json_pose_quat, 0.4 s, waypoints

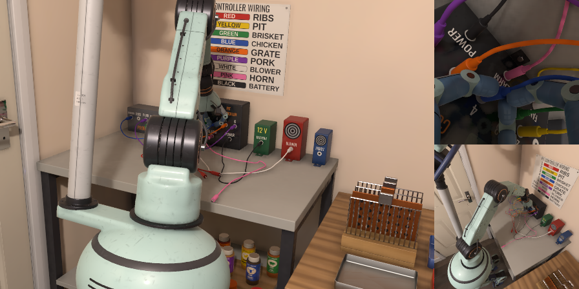R 594 204 85, 41 -2 -91, -32 93 -16, 7, tips 0 -17 135, 5 6 129, -8 5 131. Base. Camera -882 -491 529, 87 39 -30, 42 -90 4
{"arm": {"position": [0.594, 0.204, 0.085], "rotation": [0.203, -0.179, 0.962, -0.047], "gripper": 0.007, "thumb": [0.000, -0.017, 0.135], "index": [0.005, 0.006, 0.129], "middle": [-0.008, 0.005, 0.131]}, "base": [0.000, 0.000, 0.000]}

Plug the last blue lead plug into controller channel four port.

{"arm": {"position": [0.608, 0.206, 0.087], "rotation": [0.215, -0.181, 0.959, -0.043], "gripper": 0.000, "thumb": [0.000, -0.002, 0.125], "index": [-0.002, -0.002, 0.122], "middle": [0.004, -0.002, 0.121]}}
